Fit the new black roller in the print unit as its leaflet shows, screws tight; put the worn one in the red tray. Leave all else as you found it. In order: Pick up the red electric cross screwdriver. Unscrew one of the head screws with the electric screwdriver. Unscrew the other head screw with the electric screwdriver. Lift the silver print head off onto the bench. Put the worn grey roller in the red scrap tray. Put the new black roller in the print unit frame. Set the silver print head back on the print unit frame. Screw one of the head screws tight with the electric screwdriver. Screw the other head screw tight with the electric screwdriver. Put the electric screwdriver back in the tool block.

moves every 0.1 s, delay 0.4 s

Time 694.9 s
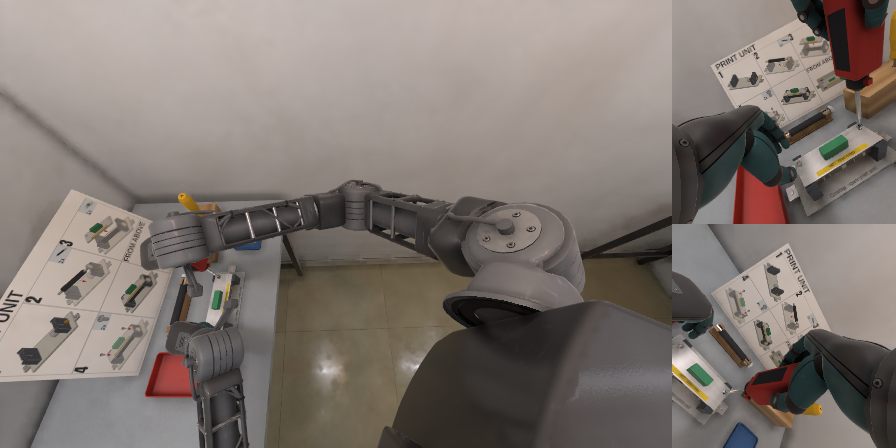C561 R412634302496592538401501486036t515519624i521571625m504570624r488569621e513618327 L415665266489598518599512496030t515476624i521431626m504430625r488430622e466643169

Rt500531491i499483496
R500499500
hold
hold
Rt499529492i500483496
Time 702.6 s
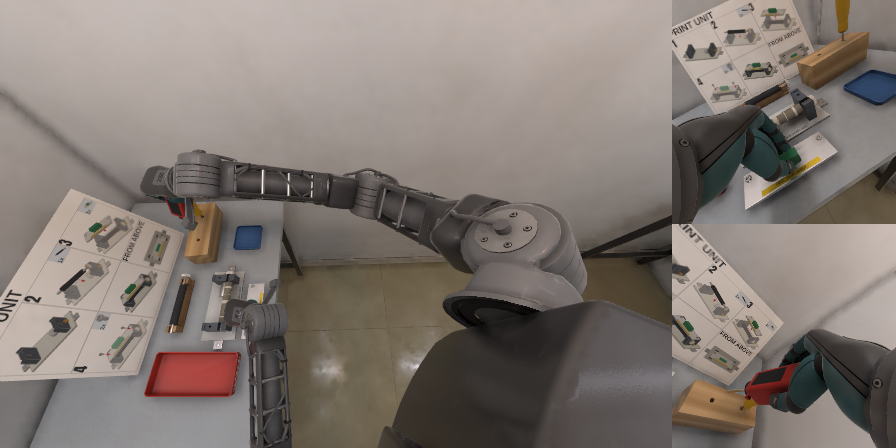C561 R401621333476592531406470514037t515519624i521572626m504570625r487569621e519616331 L434684280500598521600501493011t515467624i520440625m504441625r487443622e475644179

Lt500487496i500508497
Lt500491497i500506498m500501500r500502499
Lt500497499i500502499r500501500
Lt500501500i500499500m500499500r500499500
Lt500503500i500497500m500497500r500496500
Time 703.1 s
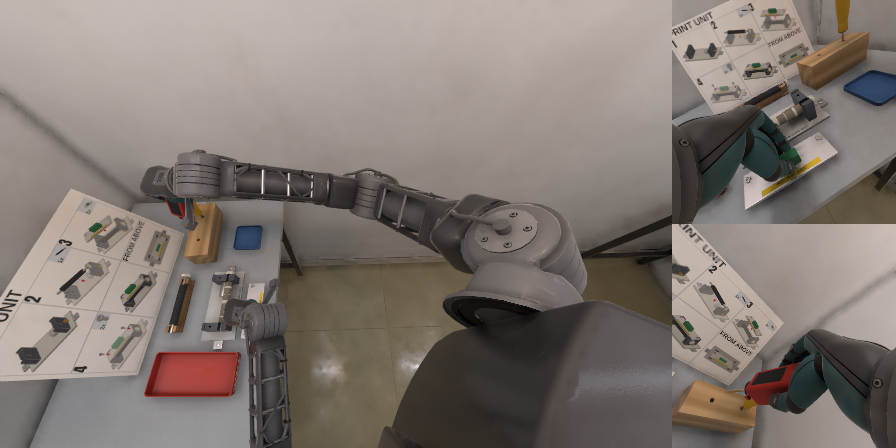C561 R401621333476592531406470514037t515519624i521572626m504570625r487569621e519616331 L434684281500598521600501493011t515467624i521440625m504441625r487443622e475644179

Lt500504500i500495500m500494500
Lt500508500i500490500m500491500r501491499
Lt500506500i500493500r500491500
Lt500503500r500492500
hold
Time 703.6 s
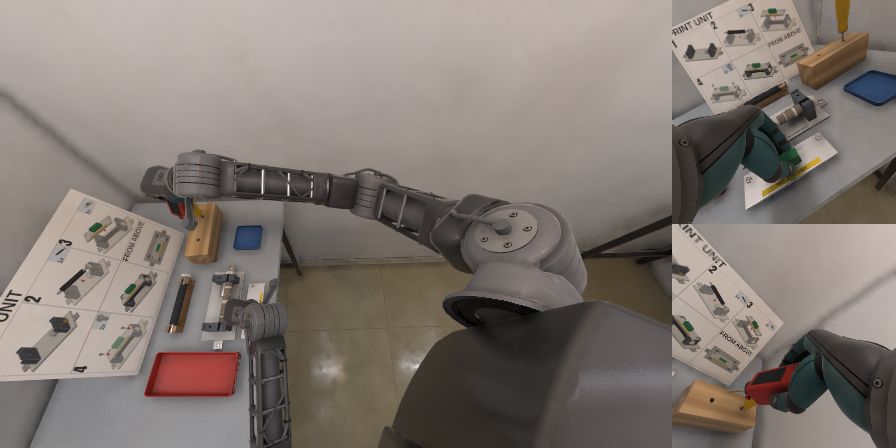C561 R401621333476592531406470514037t515519624i521572626m504570625r487569621e519616331 L434684281500598521600501493016t515470624i521438625m504439625r487441622e475644179

hold
L499498500
L499488500e495498501
L498475501499500501500e493497503
L491469503499499507500e491496507
L483471505498497513500e490495510
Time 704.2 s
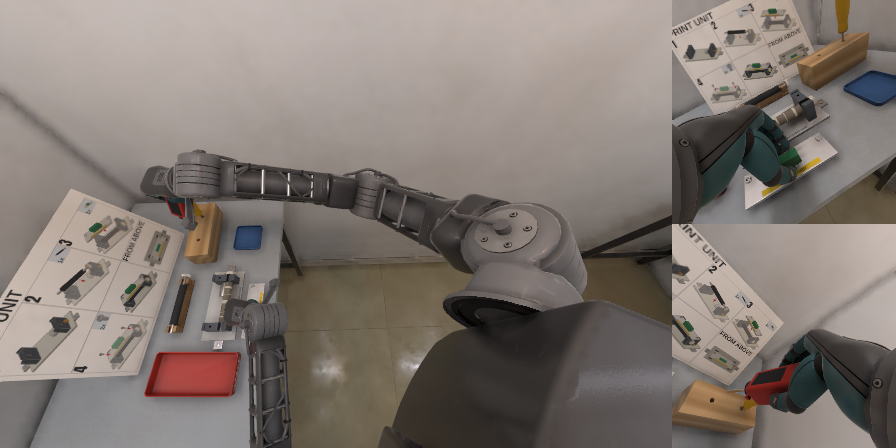C561 R403622336476592531406470514037t515519624i521572626m504570625r487569621e521617334 L436685283501598521600501493030t515476625i521430625m504431625r487431622e477645181

L478481506497497517500
L476492507497496518500
L475499507497496518500
L477502507497497517500
L483507505498498514500
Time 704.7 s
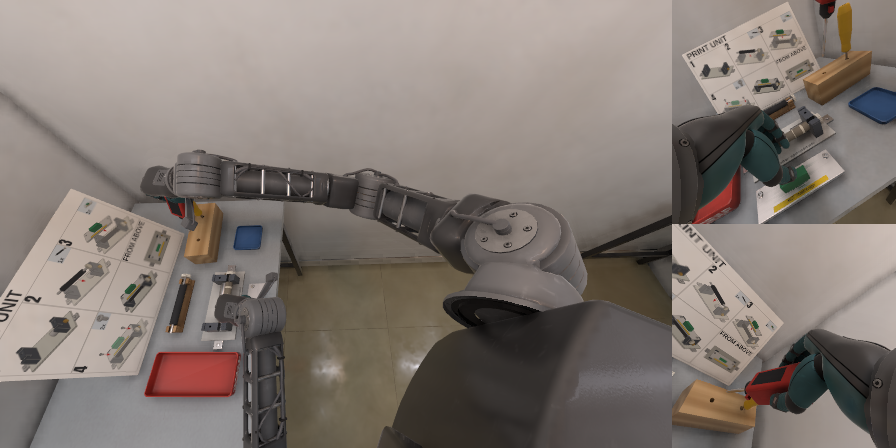C561 R403622336476592531406470514037t515519624i521572626m504570625r487569621e521617334 L432674284491598519599510495030t515476625i521430625m504431625r487431622e473644183

L489512503499498509500
L495510501
L498504501500500502500
hold
L499500500
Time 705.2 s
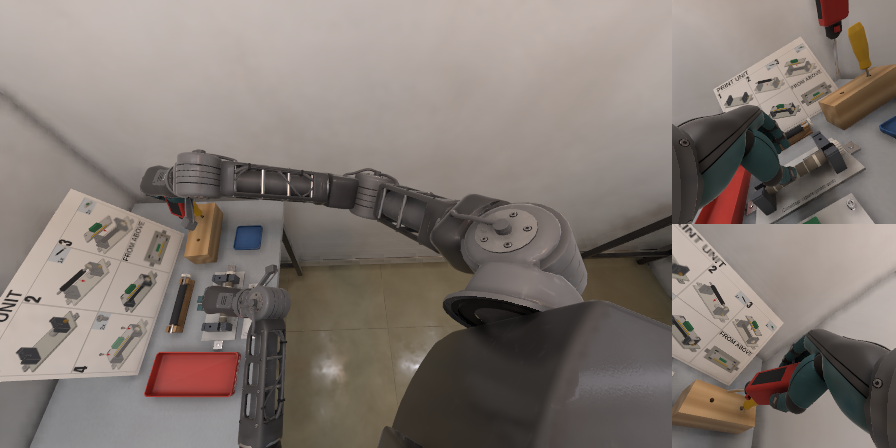C561 R403622336476592531406470514037t515519624i521572626m504570625r487569621e521617333 L420673287462592512592538499030t515476625i521430625m504431625r487431622e470641189

hold
hold
hold
L500507500
L500515500
L501519500
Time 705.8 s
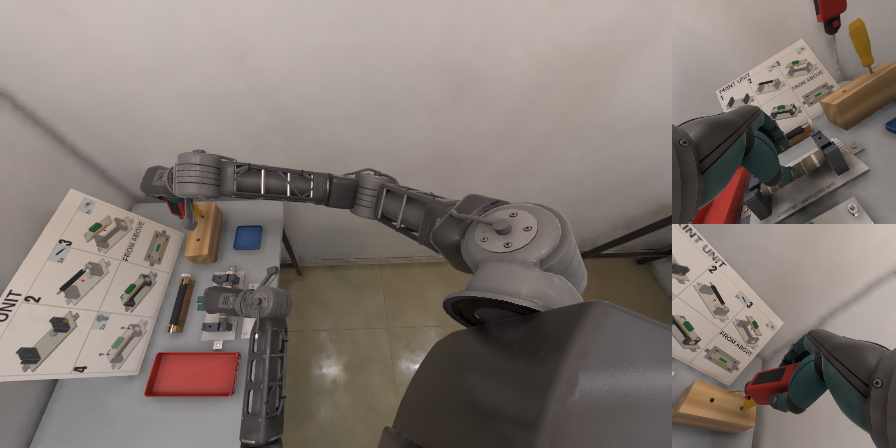C561 R400621333476592531406470514037t515519624i521572626m504570625r487569621e519616331 L416674284458590512591542500030t515476625i521430625m504431625r487431622e468639188

L501516500
L500510501
hold
hold
hold
L500500499t500494500i500505500m500505500r500505500
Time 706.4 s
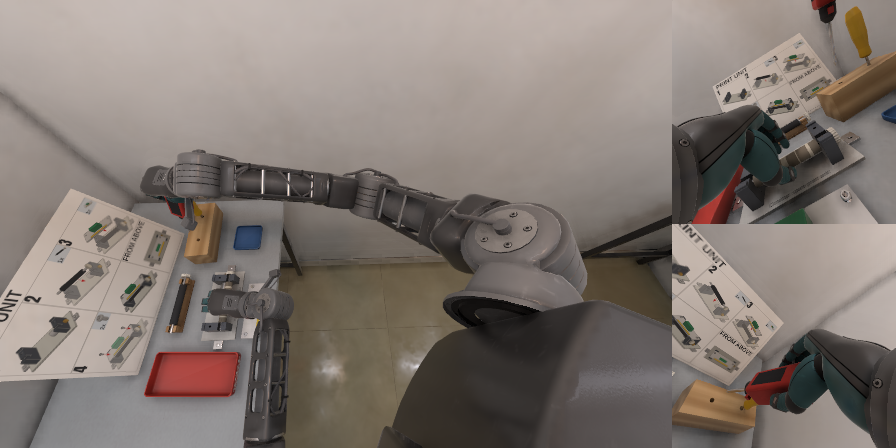C561 R401621333476592531406470514037t515519624i521572626m504570625r487569621e519616331 L416681284458590511591542500030t515476625i521430625m504431625r487431622e469640188

hold
Lt500494500i500505500m500505500r500505500
Lt500495500i500505500m500505500r500505500
Lt500496499i500502500m500501500r500505500
Lt501487496i500507498m501503499r500504500
Lt502478491i500512495m501505497
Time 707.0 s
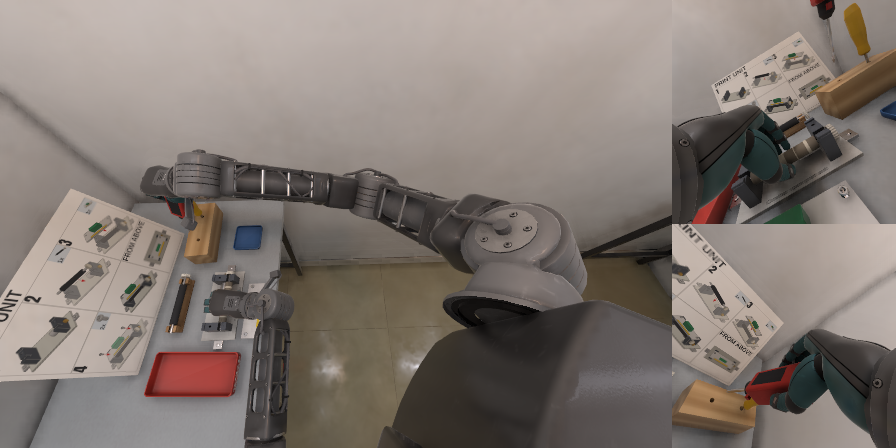C561 R403622336476592531406470514037t515519624i521572626m504570625r487569621e521617334 L418683287458590512591542499021t515471625i521435625m504435625r487435622e471641190

Lr501504499
L499496501t502479493i499512496m500507498r501505498e496498500
L499489501t502477492i499514496m500507498
L499481501t502475490i499515495m500508497
L499476500t502476491i499513496m500506498
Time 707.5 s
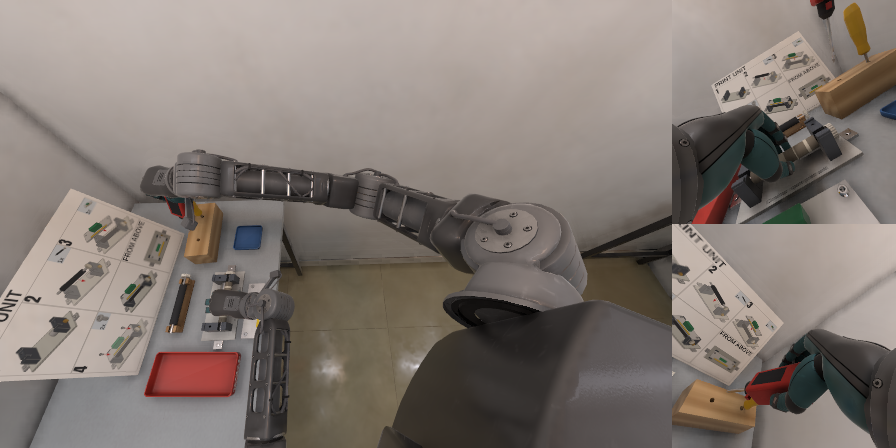C561 R401621333476592531406470514037t515519624i521572626m504570625r487569621e519616331 L416682284458590511591542500014t515467624i521438625m504438625r487439622e469640188

L498477495499504499500t502479492i499511496
L496483488498510497500t501481493m500505498r500502499
L493490480497515496500t501483494i500510496m500504498
L492496478497517496500t500484495i500510497
L492499478498518496500i500509497e480496457
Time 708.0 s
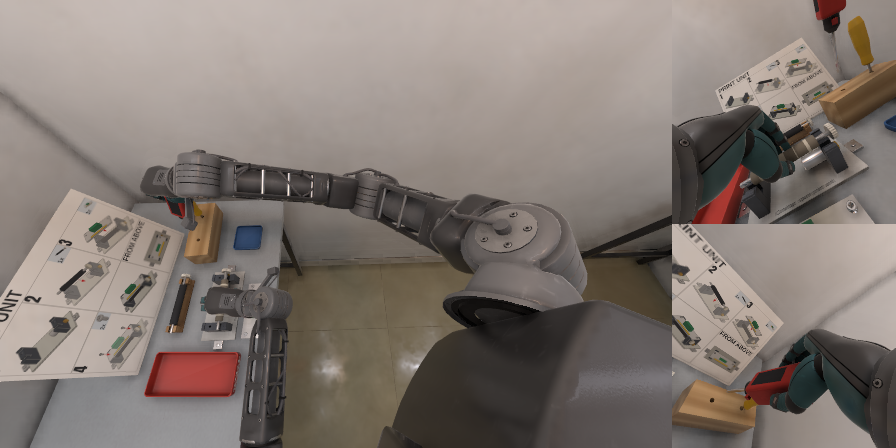C561 R401621333476592531406470514037t515519624i521572626m504570625r487569621e519616331 L416674284458590512591542499014t516468624i521438625m504439625r488440621e468639187

L493501479498518496500
L492500478497518496500
L493501479497518496500
L492500480498518496500
L492501480498518496500
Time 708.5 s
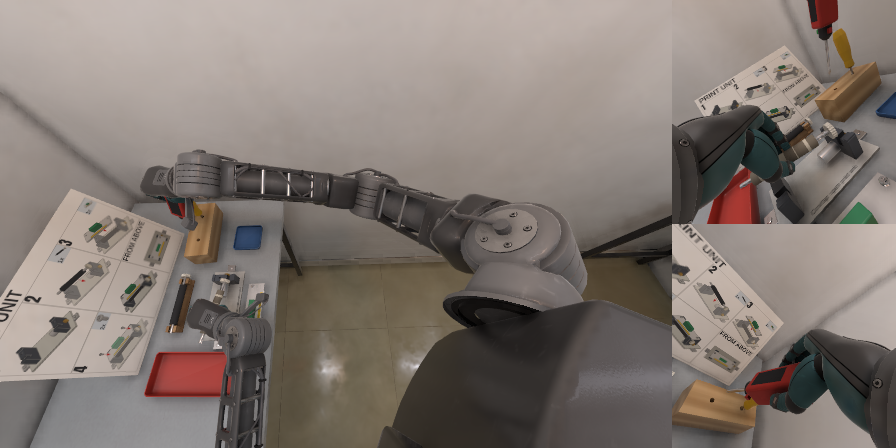C561 R401621333476592531406470514037t515519624i521572626m504570625r487569621e519616331 L413671275469593518589535472015t516468624i521438625m503439625r487440621e461640170

L492500480497518496500
L493501480497518496500
L493500480497519496500
L493501479497519495500e478470474
L492500479497518495500e478468477
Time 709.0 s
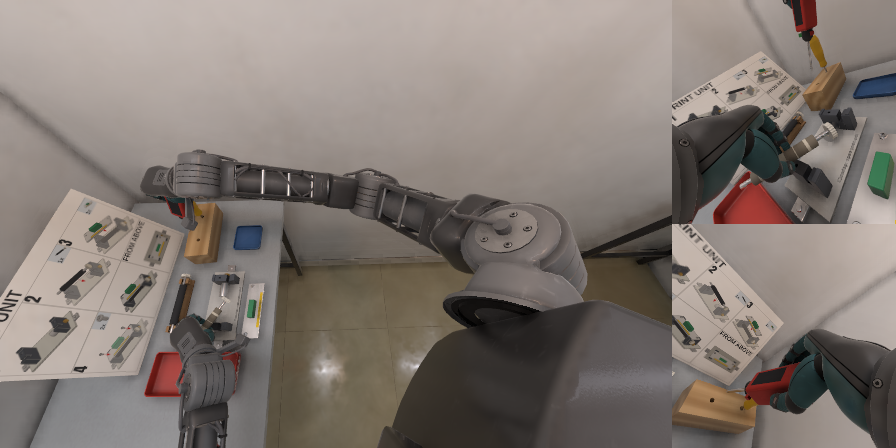C561 R401621333475592531406470514037t515519624i521572626m504570625r487569621e519616331 L410671264481596521578528443015t516468624i521438625m503439625r487440621e452633151

L492501480497518496500e480468481
L492501480497518496500
L492501479497518495500t499484495r500501500
L491501479497517495500
L491502480498517496500
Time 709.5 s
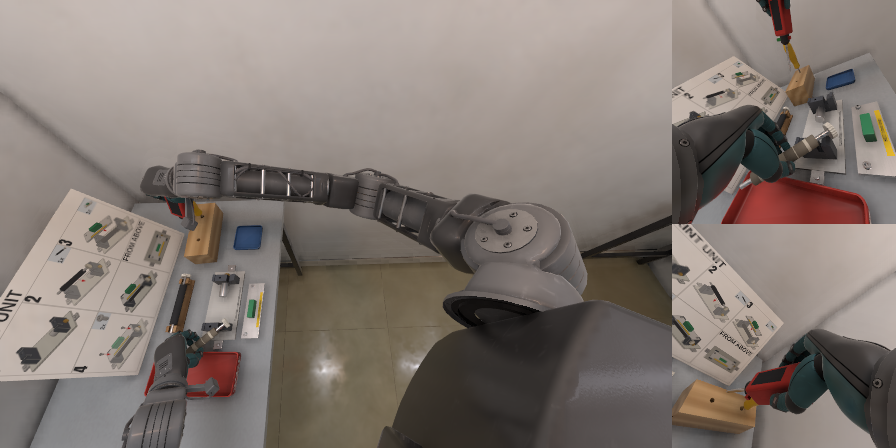C561 R403622336476592531406470514037t515519624i521572626m504570625r487569621e521617334 L409673256495598520556519419015t516468624i521438625m503439625r487440621e443621139

L494505484498515496500
L496510488498511497500
L498510494499506498500
hold
hold
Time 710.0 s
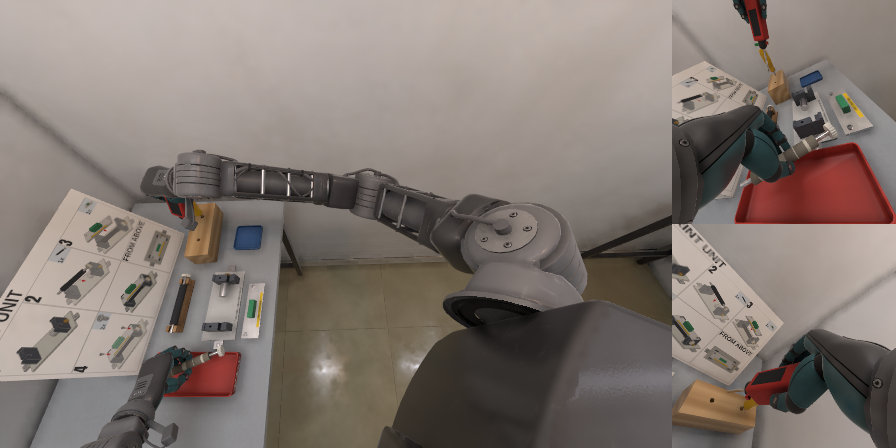C561 R403622336476592531406470514037t515519624i521572626m504570625r487569621e521617334 L406674245507599515530512405015t515468624i521438625m503439625r487440622e435606133

L500500500
hold
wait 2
L499508498
L499516497500501500500
L500520498t499485495m501504499r501503499
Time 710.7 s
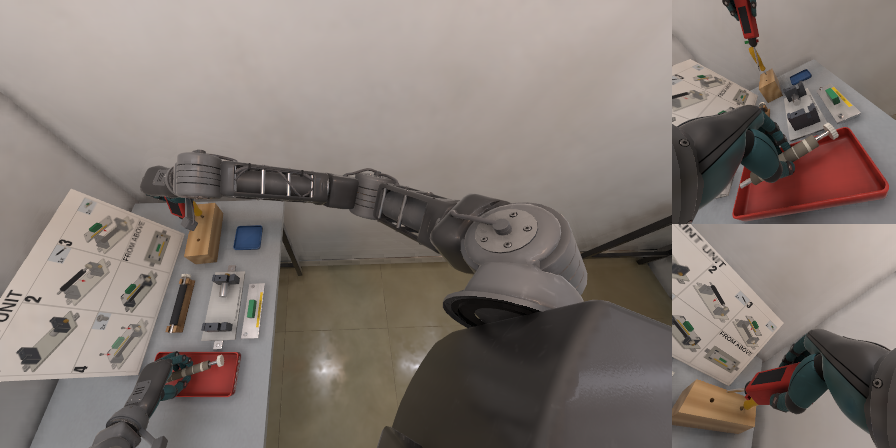C561 R403622336476592531406470514037t515519624i521572626m504570625r487569621e521617334 L405677243510599513523510403015t515468624i521438625m503439625r487440622e435605133

L500517499
L500514500
L499510500
L499506501
L499502500
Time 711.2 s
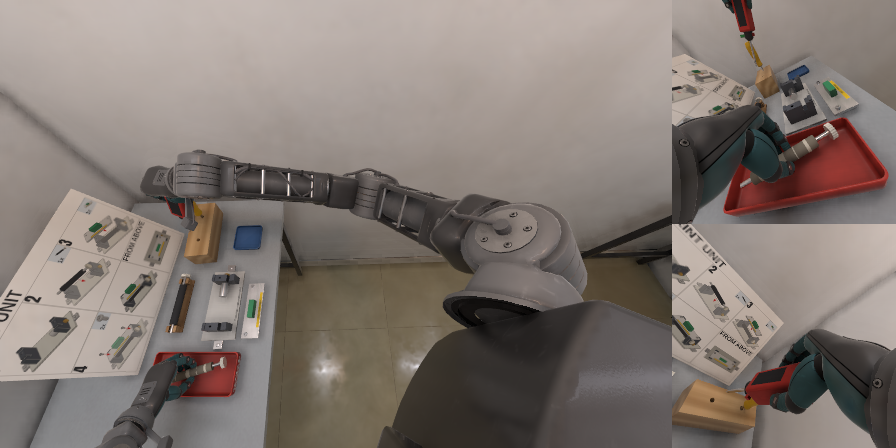C561 R401621333476592531406470514037t515519624i521572626m504570625r487569621e519616331 L403682239511599513522510403015t515468624i521438625m504438625r487440622e434606132

hold
hold
L500500500t500492498i500504499m500502499r500501500
Lt499500500i500501500m500501500r500500501
Lt500502500i500498500m500498500r500498500
Lt500504500i500496500m500496500r500496499
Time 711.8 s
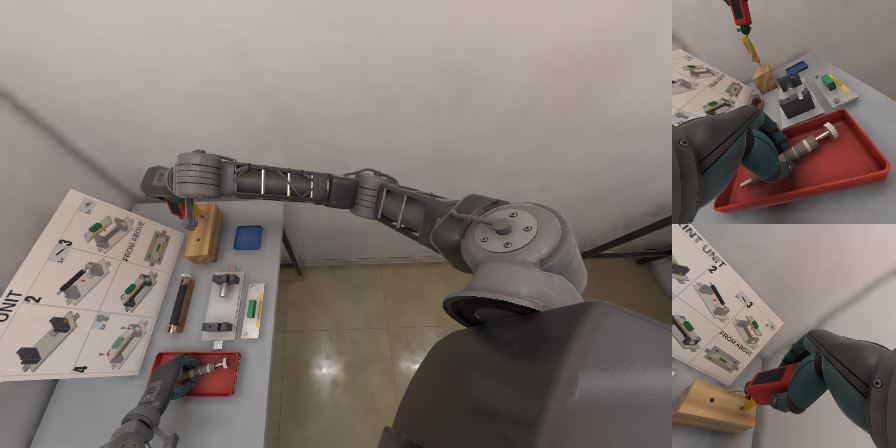C561 R401621333476592531406470514037t515519624i521572626m504570625r487569621e519616331 L403686239511599513522510403015t515468624i521438625m504438625r488440622e434608133

Lt500506500i500493500m500493500r500491499
Li500494500
Li500497500
hold
L500493500
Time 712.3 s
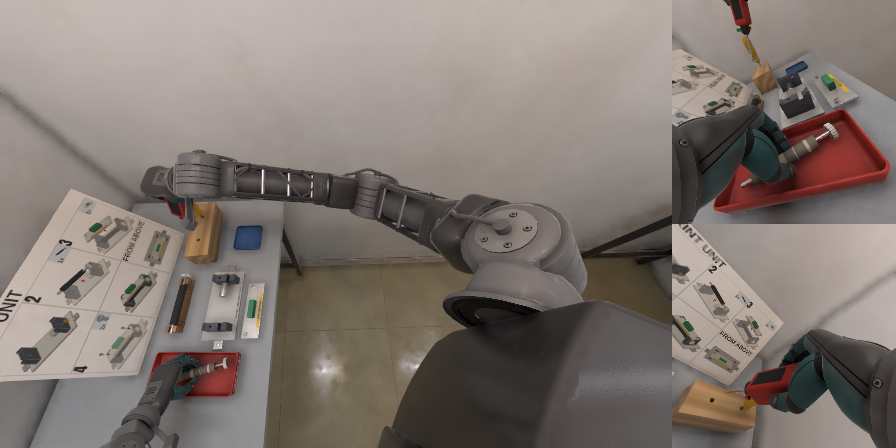C561 R403622336476592531406470514037t515519624i521572626m504570625r487569621e521617334 L405687242511599513522510403021t515471624i521435625m504436625r488437621e436609135

L500482500e496489495
Ri500486496m500491497r500497500 L497471504500497501500
L494467510501492501500
L492474516501487502500
L491485520501484502500
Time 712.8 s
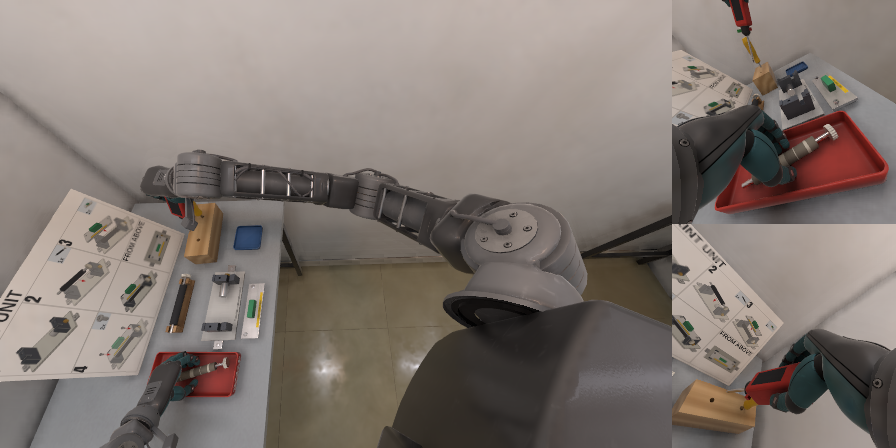C561 R401621333476592531406470514037t515519624i521572626m504570625r487569621e519616331 L403684239511599513522510403030t515476625i521430625m504431625r488430621e434608133

Rt501529492i500485497r501495499 L491494523502482503500
L490499522502481503500
L490500521502481503500
L490500521502481503500
L490500522502481503500
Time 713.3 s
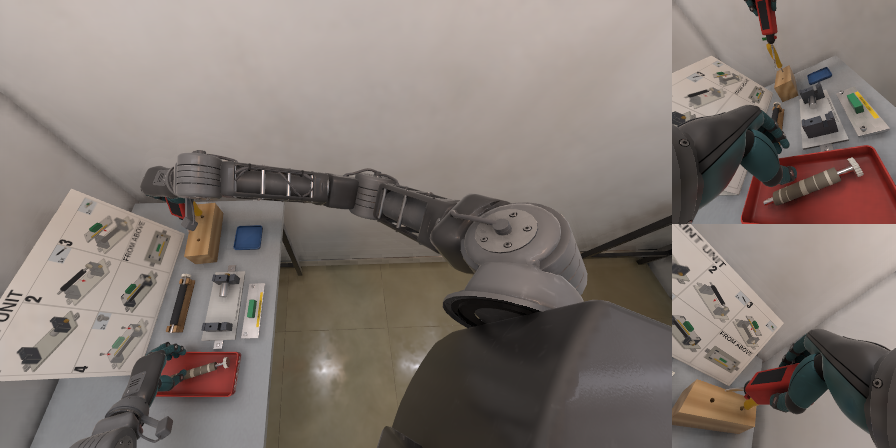C561 R403622336476592531406470514037t515519624i521571625m504570625r487569622e521617334 L402673248505599515540512409030t515476625i521430625m504431625r488430621e434606135

Rt501527492i499486496r500496499 L490501522502481503500
L490501521502482503500
L490500521501482503500
L490499521501481504500e507516531
Rt501528492 L491500521502481504500
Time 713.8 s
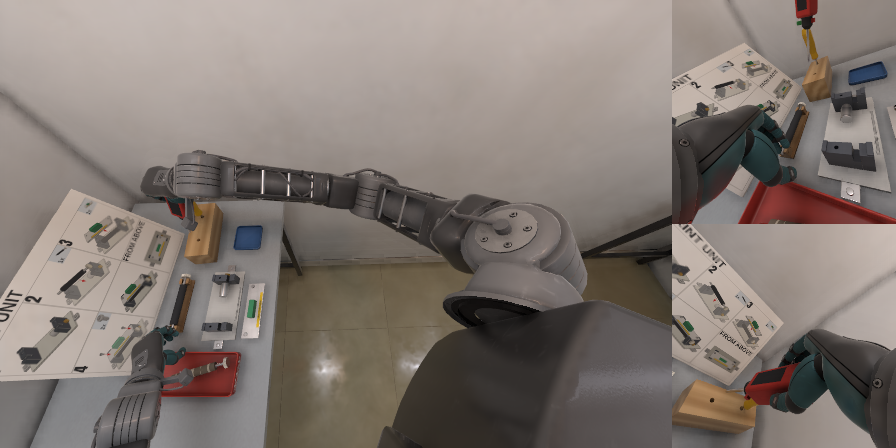C561 R403622336476592531406470514037t515519624i522571626m504570625r488569622e521617333 L396673259495598519567518428030t515476625i521430625m504431625r488430621e438617144

L491500521502481503500
Rt502529492 L490501522501482503500
L490500523501482503500
L490500523502482503500
L490500522502482503500
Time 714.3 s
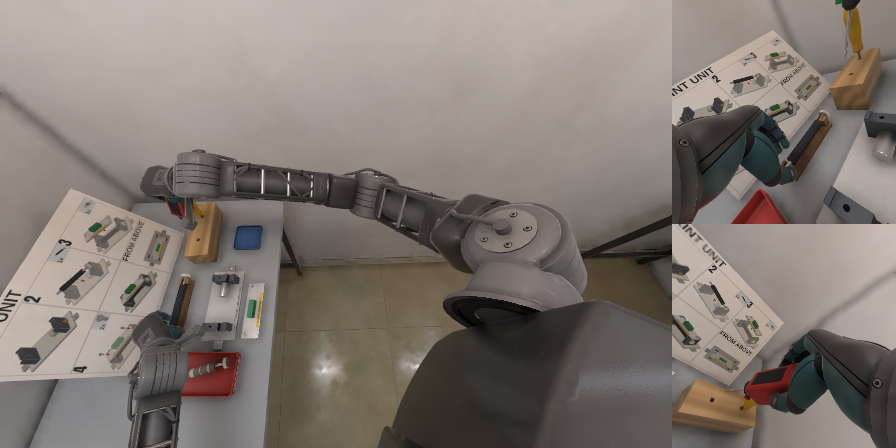C561 R403622336476592531406470514037t515519624i521571625m504570625r488569622e521617334 L391673270483597519586524454030t515476625i521430625m504431625r488430621e442626159

L490502521501482503500
L491506519501485503500
L494512513501490503500
L497513506500494502500
L499507502
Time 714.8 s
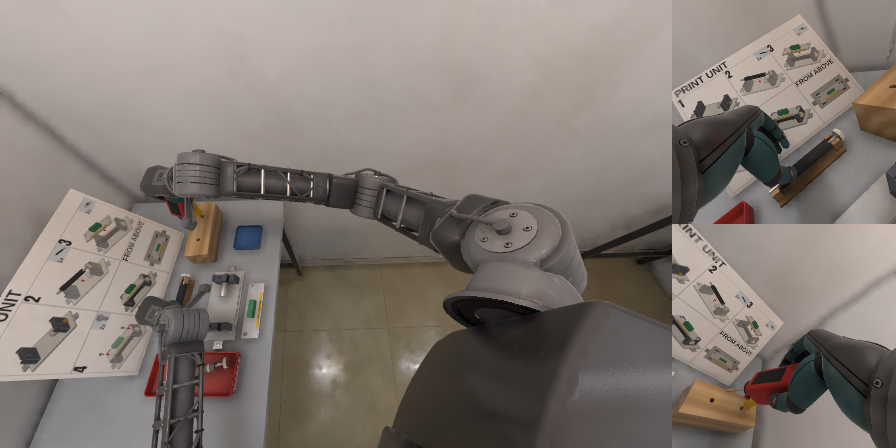C561 R403622336476592531406470514037t515519624i521571625m504570625r488569622e521617334 L385673281474595514595528485030t515476625i521430625m504431625r488430621e447629180

hold
hold
hold
hold
L499507500
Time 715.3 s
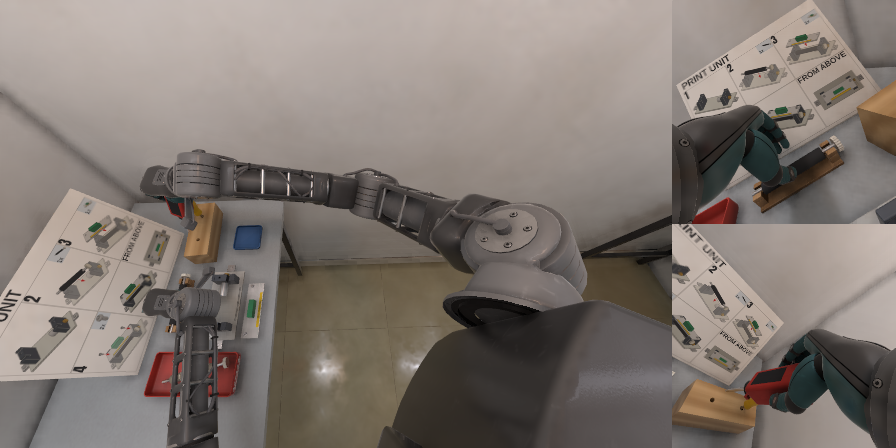C561 R401621333476592531406470514037t515519624i521571625m504570625r488569622e518616331 L381677283469595511595531498030t515476625i521430625m504431625r488430621e449626191

L498515501
L499518501
L500516501e501498504
L500510500
hold
hold
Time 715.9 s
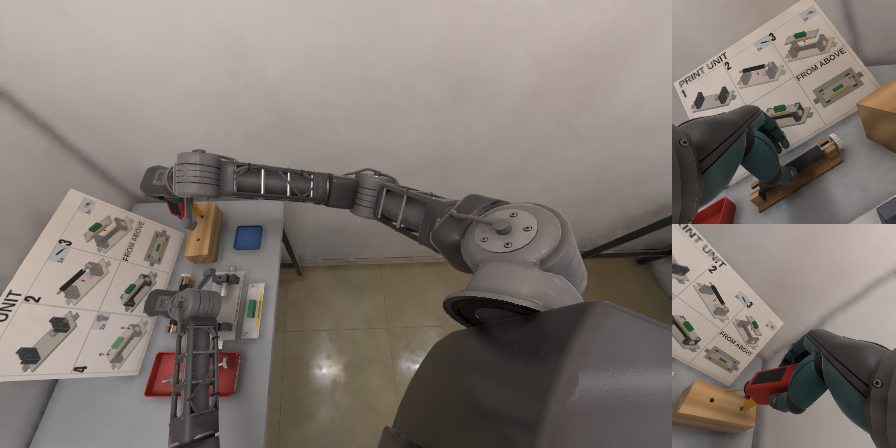C561 R403622336476592531406470514037t515519624i521571625m504570625r488569622e521617334 L382681285469595511595531498030t515476625i521430625m504431625r488430621e452628194

hold
Lt500493500i500504500m500505500r500504500
Rt500529492r500496499
Li500504500m500505500r500504500
Lt500495500i500504500m500505500r500504500
Li500504500r500504500
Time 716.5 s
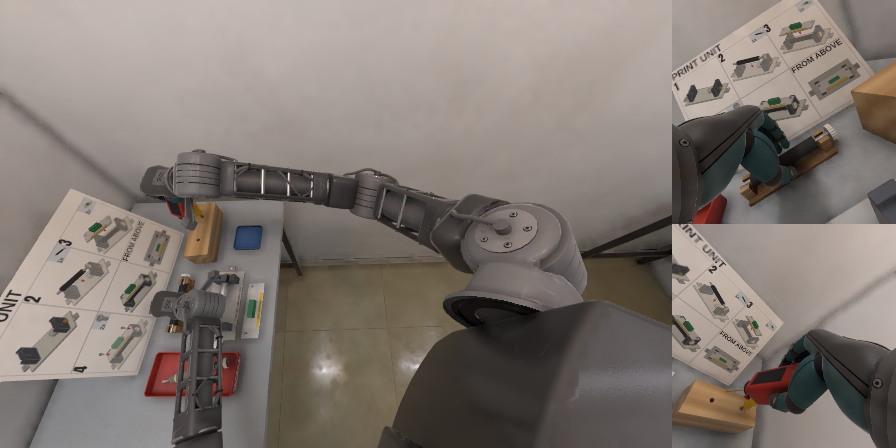C561 R403622336476592531406470514037t515519624i521571625m504570625r488569622e521617334 L382685286469595511595531498030t515476625i521430625m504431625r488430621e452627196

Lt500500499i500505500m500501500r500504500
Lt501490497i500504499m500503499r500505500
Lt502480493i500508497m500505497
L500496500t502478492i500509496m500506497
L500489500t502480493r500503499
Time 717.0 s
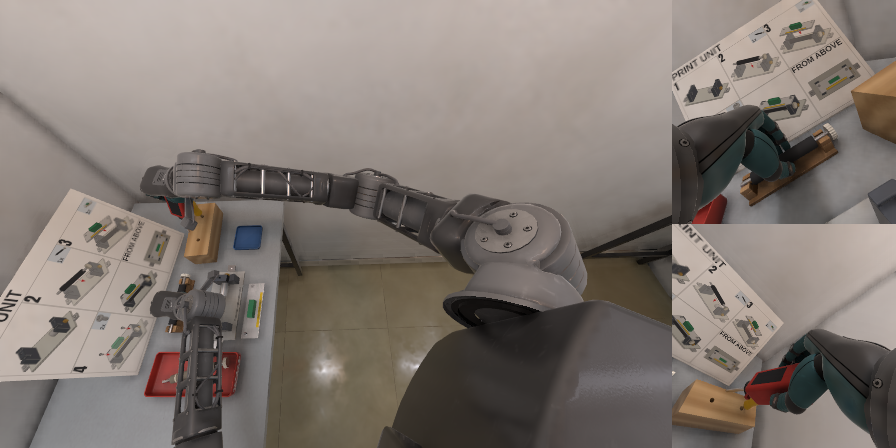C561 R401621333476592531406470514037t515519624i521571625m504570625r487569622e519616331 L380684283469595511595531498017t515469625i521436625m504437626r488436621e450626193

L500479500t501481494i499510497m500506498r500504499
L503470500t501480493i499512496m500507497
L515470501
L534479502
L548490501t500482494i500511497m501506498
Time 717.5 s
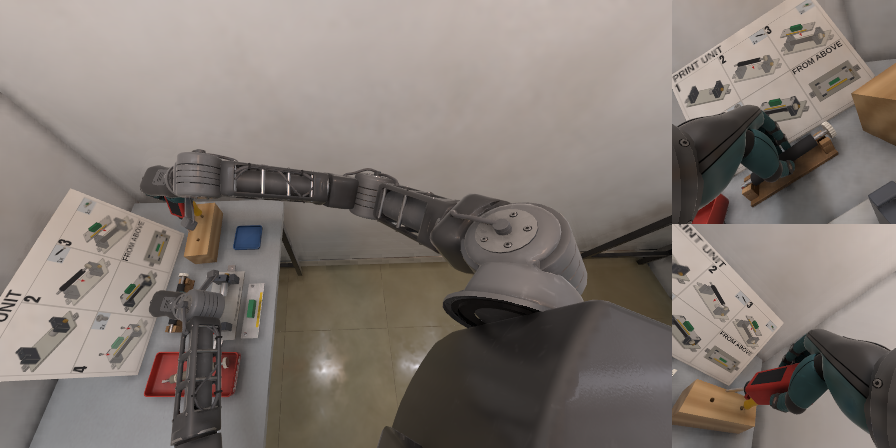C561 R401621333476592531406470514037t515519624i521571625m504570625r487569622e519616331 L380682283469595511595531498014t516467624i521436625m504438625r487439622e449626193

L554497501t500483494e514513493
L553499502i500510497e514511495
L551500502t499484495m500505498e515511498
L542504502t499485495i499509497e515510500
L527511501500500499500e512507500
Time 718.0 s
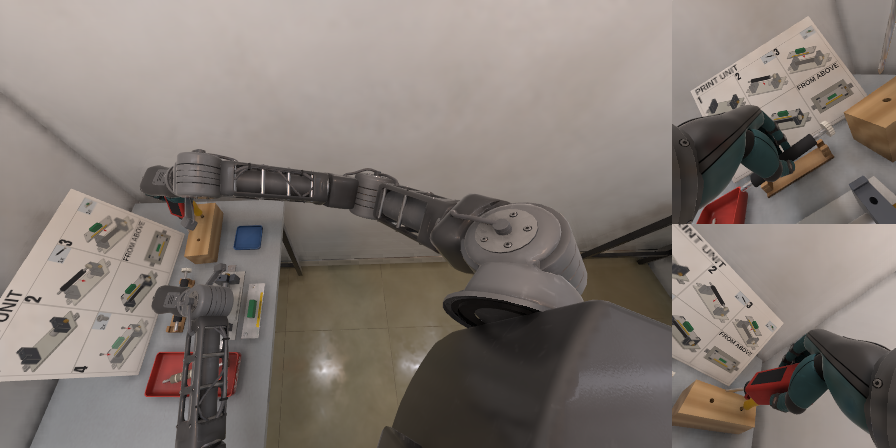C561 R403622336476592531406470514037t515519624i521571625m504570625r487569622e521617334 L395672286469594511595531498014t516467624i521436625m504438625r487440622e453631190

L512512501t499486495i500508498
L503507501
Lt499486496
Lm501504499
hold
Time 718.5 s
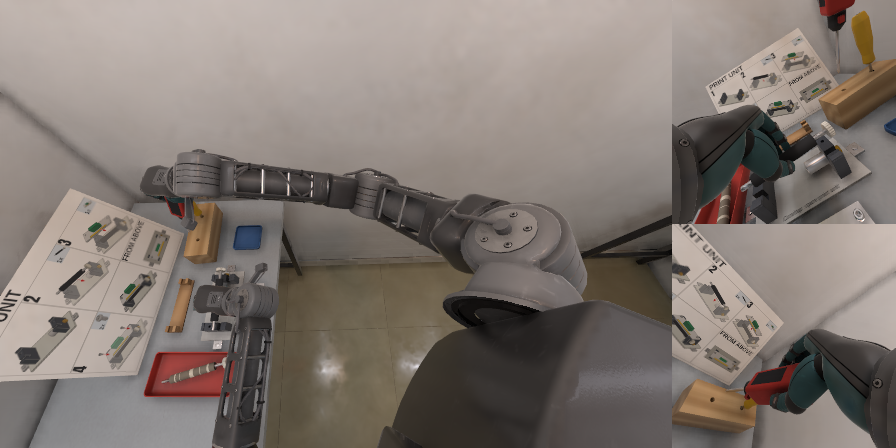C561 R401621333476592531406470514037t515519624i521571625m504570625r487569622e518616331 L415672284470595511595531498015t516467624i521437625m504438625r487440622e458635187

hold
Lt498487496i499506498
Lt498489496i499505498m500503498
L500500500t498490497
hold
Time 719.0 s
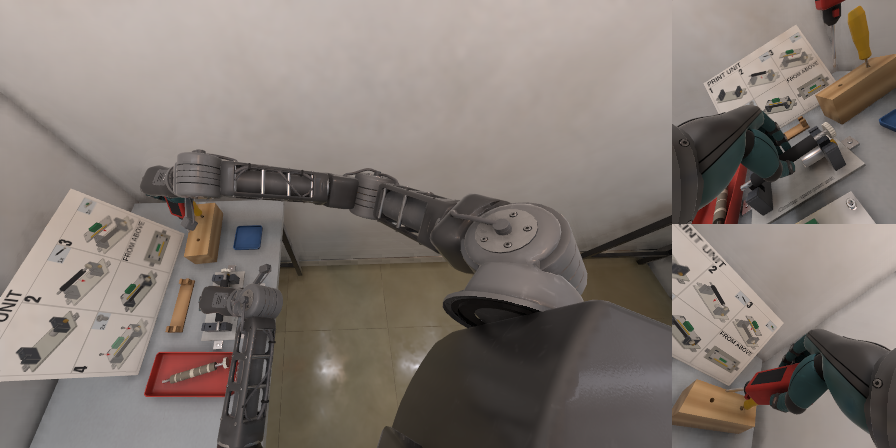C561 R401621333476592531406470514037t515519624i521571625m504570625r487569622e519616331 L416674284470595511595531498015t515468625i521437625m504438626r487440622e459635187

Lt499487496i500506499
L500502500500501500500t499483495i500508498m500504499r501503499
L500506501499503500500
L500509501498504500500m500505498
L500511500t499485495
L500511500t499487496i500507498m500504498
